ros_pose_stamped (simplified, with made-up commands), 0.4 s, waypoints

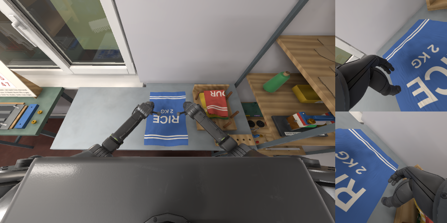R 495 -125 62, 1 0 -100, 100 1 1, 41, tips 13 13 104, 20 66 105, 5 66 105, -8 34 56, -18 33 50. L 497 111 61, 1 0 -100, -100 2 -1, 41, tips 13 -13 105, 20 -66 105, 5 -66 105, -8 -34 56, -18 -33 50. Base. Head 0 62. Camera 117 0 760, 47 0 -88, 0 -100 0
right_pose: {position: {x: 0.4951, y: -0.1250, z: 0.0623}, orientation: {x: 0.703, y: 0.711, z: 0.003, w: 0.003}}
right_gripper: {position: 0.0407}
right_thumb: {thumb_x: 0.0126, thumb_y: 0.0128, thumb_z: 0.1043}
right_index: {index_x: 0.0197, index_y: 0.0658, index_z: 0.1050}
right_middle: {middle_x: 0.0051, middle_y: 0.0663, middle_z: 0.1054}
right_ring: {ring_x: -0.0080, ring_y: 0.0339, ring_z: 0.0558}
right_little: {little_x: -0.0176, little_y: 0.0326, little_z: 0.0503}
left_pose: {position: {x: 0.4965, y: 0.1113, z: 0.0614}, orientation: {x: -0.699, y: 0.715, z: -0.003, w: 0.003}}
left_gripper: {position: 0.0407}
left_thumb: {thumb_x: 0.0126, thumb_y: -0.0128, thumb_z: 0.1046}
left_index: {index_x: 0.0200, index_y: -0.0661, index_z: 0.1055}
left_middle: {middle_x: 0.0054, middle_y: -0.0659, middle_z: 0.1052}
left_ring: {ring_x: -0.0083, ring_y: -0.0339, ring_z: 0.0556}
left_little: {little_x: -0.0181, little_y: -0.0330, little_z: 0.0502}
base: {forward: 0.0000, left: 0.0000, turn_left: 0.000}
head: {pan: 0.001, tilt: 1.081}

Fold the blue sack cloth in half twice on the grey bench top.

right_pose: {position: {x: 0.4899, y: -0.1150, z: 0.0114}, orientation: {x: 0.712, y: 0.702, z: -0.002, w: -0.002}}
right_gripper: {position: 0.0408}
right_thumb: {thumb_x: 0.0125, thumb_y: 0.0121, thumb_z: 0.1042}
right_index: {index_x: 0.0197, index_y: 0.0658, index_z: 0.1051}
right_middle: {middle_x: 0.0049, middle_y: 0.0663, middle_z: 0.1046}
right_little: {little_x: -0.0174, little_y: 0.0326, little_z: 0.0504}
left_pose: {position: {x: 0.4924, y: 0.1280, z: 0.0108}, orientation: {x: -0.700, y: 0.714, z: 0.000, w: 0.000}}
left_gripper: {position: 0.0405}
left_thumb: {thumb_x: 0.0127, thumb_y: -0.0128, thumb_z: 0.1047}
left_index: {index_x: 0.0200, index_y: -0.0660, index_z: 0.1054}
left_middle: {middle_x: 0.0054, middle_y: -0.0665, middle_z: 0.1051}
left_ring: {ring_x: -0.0083, ring_y: -0.0339, ring_z: 0.0557}
left_little: {little_x: -0.0179, little_y: -0.0330, little_z: 0.0502}
base: {forward: 0.0000, left: -0.0001, turn_left: 0.000}
